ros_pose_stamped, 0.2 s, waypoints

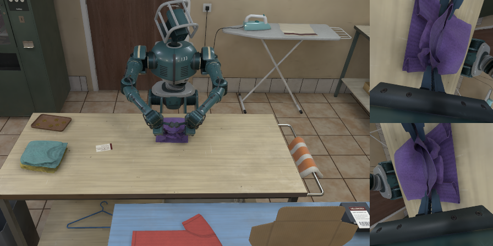R 507 -65 907, -54 21 -82, 84 1 -55, 4. L 507 65 906, -53 -21 -82, -84 0 54, 3. Base. Camera 1984 -20 2050, -80 4 -59, 3 100 3
right_pose: {position: {x: 0.5073, y: -0.0651, z: 0.9067}, orientation: {x: -0.691, y: -0.656, z: 0.130, w: 0.274}}
right_gripper: {position: 0.0039}
left_pose: {position: {x: 0.5075, y: 0.0647, z: 0.9061}, orientation: {x: 0.696, y: -0.653, z: -0.129, w: 0.269}}
left_gripper: {position: 0.0034}
base: {forward: 0.0000, left: 0.0000, turn_left: 0.000}

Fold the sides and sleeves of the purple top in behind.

right_pose: {position: {x: 0.5095, y: -0.0651, z: 0.9067}, orientation: {x: -0.691, y: -0.656, z: 0.130, w: 0.273}}
right_gripper: {position: 0.0003}
left_pose: {position: {x: 0.5085, y: 0.0640, z: 0.9058}, orientation: {x: 0.696, y: -0.655, z: -0.125, w: 0.266}}
left_gripper: {position: 0.0005}
base: {forward: -0.0007, left: 0.0000, turn_left: 0.000}
